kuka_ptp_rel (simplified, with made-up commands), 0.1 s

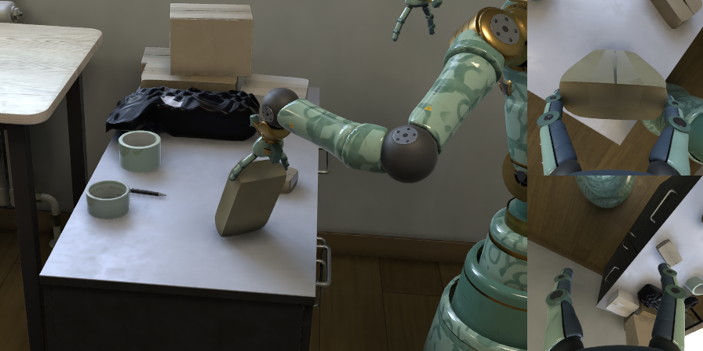R joints 107 12 -85 98 101 -96 -2, 353 53 968, 0 0 -100, 0 100 0, 83, tips 0 -50 96, 0 49 97. L joints -40 54 48 106 73 -69 72, 269 464 785, 40 -4 -92, -9 -100 1, 83, tips 0 52 94, 0 -53 94. Torso joints 295. Camera -876 1205 1502, 74 -48 -47, -53 -85 5

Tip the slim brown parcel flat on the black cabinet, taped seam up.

R: PTP_REL {A1 -0.01, A2 -0.02, A3 -0.01, A4 -0.06, A5 -0.01, A6 0.00, A7 -0.04}
L: PTP_REL {A1 -0.80, A2 -5.21, A3 1.34, A4 -0.13, A5 1.71, A6 3.05, A7 -6.11}
L: GRIP(79.1)
